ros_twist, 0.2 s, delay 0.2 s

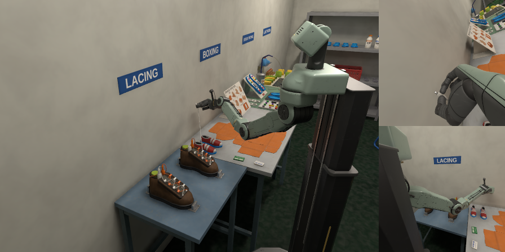R 499 -785 289, 91 -19 -38, -27 -94 -18, 0, tips 22 43 129, 27 67 130, 8 54 76, -13 52 67. Base. Camera 508 1066 1002, 2 -90 -43, -100 -2 -1

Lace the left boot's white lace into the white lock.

twist: {linear: {x: 0.000, y: 0.000, z: 0.000}, angular: {x: 0.00, y: 0.00, z: 0.00}}
gripper: {position: 0.000}
thumb: {thumb_x: 0.000, thumb_y: -0.015, thumb_z: 0.005}
index: {index_x: 0.000, index_y: 0.015, index_z: 0.010}
middle: {middle_x: 0.000, middle_y: 0.000, middle_z: 0.000}
ring: {ring_x: 0.000, ring_y: 0.000, ring_z: 0.000}
cmd_vel: {linear: {x: 0.000, y: 0.000}, angular: {z: 0.00}}
